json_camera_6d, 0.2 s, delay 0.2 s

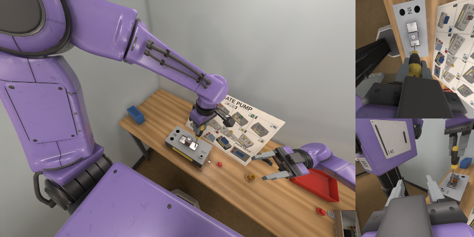R 290 168 410, -98 17 -6, -17 -79 59, 56. L 93 42 498, 1 60 80, 81 -47 35, 28. Base. Camera 689, 0 -60 -80
{"right": {"position": [0.290, 0.168, 0.410], "rotation": [-0.054, -0.594, -0.803, -0.172, -0.786, 0.594], "gripper": 0.056}, "left": {"position": [0.093, 0.042, 0.498], "rotation": [-0.584, -0.647, 0.490, 0.812, -0.469, 0.348], "gripper": 0.028}, "base": [0.000, 0.000, 0.000]}

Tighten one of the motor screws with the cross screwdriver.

{"right": {"position": [0.290, 0.168, 0.410], "rotation": [-0.055, -0.594, -0.803, -0.171, -0.786, 0.594], "gripper": 0.056}, "left": {"position": [0.094, 0.045, 0.503], "rotation": [-0.582, -0.648, 0.491, 0.813, -0.467, 0.347], "gripper": 0.000}, "base": [0.000, 0.000, 0.000]}
